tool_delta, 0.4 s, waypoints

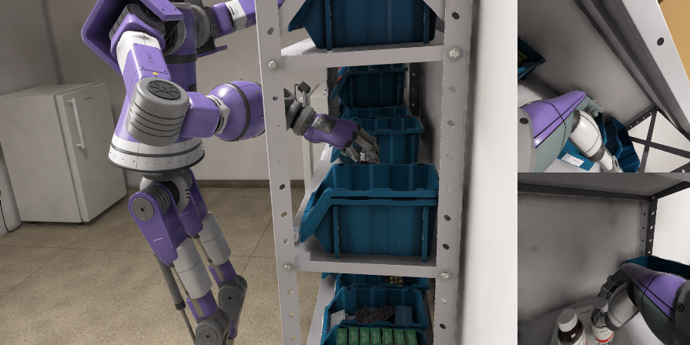R 205 299 975, 60 75 26, 57 -18 -80, 23, tips 15 27 124, 23 66 125, 6 62 125, -10 43 56. L 104 -134 1113, -8 13 -99, -100 -5 7, 96, tips 15 12 123, 21 -106 124, 4 -106 125, -13 -107 122. Camera 408, -3 31 95, 100 9 0

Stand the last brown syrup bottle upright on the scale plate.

R498499503499499501486t502513497i500495499m500495498r500499501 L500500500
